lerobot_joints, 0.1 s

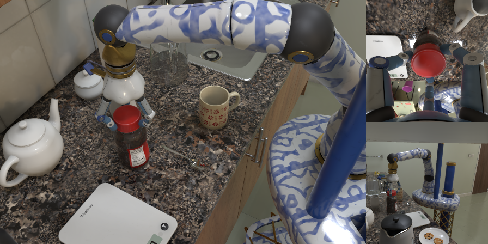R joints -99 38 -41 71 24 78 135, 205 519 155, 1 2 -100, 25 -97 -2, 58, tips 0 -37 145, 41 10 144, -22 22 143. Torso joints 532. Camera -405 550 796, 65 -17 -74, -27 -96 -2
{"j1.pos": -98.8, "j2.pos": 37.9, "j3.pos": -41.5, "j4.pos": 71.2, "j5.pos": 24.4, "j6.pos": 78.1, "j7.pos": 134.7, "grip.pos": 41, "thumb_x.pos": 0.0, "thumb_y.pos": -36.9, "thumb_z.pos": 144.7, "index_x.pos": 41.5, "index_y.pos": 10.1, "index_z.pos": 144.4, "middle_x.pos": -22.4, "middle_y.pos": 22.1, "middle_z.pos": 143.1, "t1.pos": 532.1}

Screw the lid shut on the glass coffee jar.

{"j1.pos": -97.6, "j2.pos": 38.5, "j3.pos": -40.6, "j4.pos": 68.9, "j5.pos": 24.1, "j6.pos": 81.2, "j7.pos": 135.2, "grip.pos": 39, "thumb_x.pos": 0.0, "thumb_y.pos": -38.0, "thumb_z.pos": 144.7, "index_x.pos": 41.3, "index_y.pos": 10.2, "index_z.pos": 145.4, "middle_x.pos": -23.1, "middle_y.pos": 22.1, "middle_z.pos": 143.7, "t1.pos": 531.0}
